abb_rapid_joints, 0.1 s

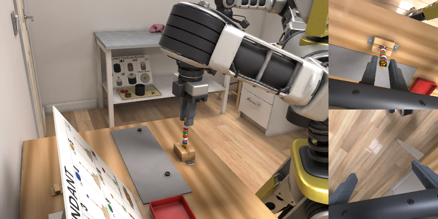R joints 1 107 14 124 112 -93 37, 308 -349 207, 0 0 -100, 0 100 0, 110. L joints 115 24 -110 117 107 -73 127, 347 56 126, 0 1 -100, -66 75 1, 24. Torso joints 411. Base. Camera 230 778 506, 22 -87 -44, -96 -26 4
T_ROB_R: MoveAbsJ [1.3,106.7,13.9,124.4,112.4,-92.7,36.9], vmax, fine, tool0;
T_ROB_R: g_MoveTo 110.0;
T_ROB_L: MoveAbsJ [114.7,24.4,-109.6,116.6,106.6,-73.3,127.1], vmax, fine, tool0;
T_ROB_L: g_MoveTo 23.5;
Set_torso [410.6];
Set_base [0.0,0.0,0.0];

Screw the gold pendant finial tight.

T_ROB_R: MoveAbsJ [1.3,106.7,13.9,124.5,112.3,-92.6,36.9], vmax, fine, tool0;
T_ROB_L: MoveAbsJ [117.1,23.6,-112.1,116.6,108.3,-70.9,152.1], vmax, fine, tool0;
